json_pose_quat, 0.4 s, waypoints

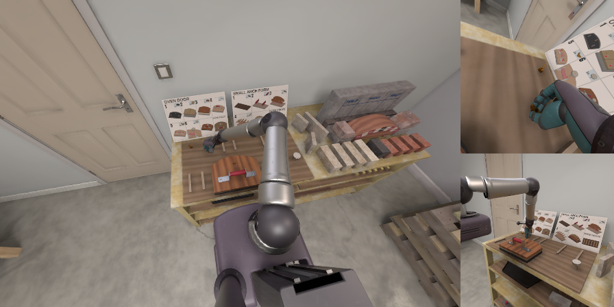R 639 158 807, 0 0 -100, 62 78 0, 6, tips 16 35 124, 21 55 125, 4 57 126, -13 51 122, -28 52 110. Base. Camera 13 139 1681, 55 -11 -83, -20 -98 0
{"arm": {"position": [0.639, 0.158, 0.807], "rotation": [0.000, -0.331, -0.944, 0.001], "gripper": 0.006, "thumb": [0.016, 0.035, 0.124], "index": [0.021, 0.055, 0.125], "middle": [0.004, 0.057, 0.126], "ring": [-0.013, 0.051, 0.122], "little": [-0.028, 0.052, 0.110]}, "base": [0.000, 0.000, 0.000]}

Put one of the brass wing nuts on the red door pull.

{"arm": {"position": [0.623, 0.142, 0.869], "rotation": [0.001, -0.346, -0.938, 0.001], "gripper": 0.000, "thumb": [0.016, 0.047, 0.120], "index": [0.021, 0.050, 0.123], "middle": [0.004, 0.050, 0.123], "ring": [-0.013, 0.050, 0.122], "little": [-0.027, 0.052, 0.110]}}
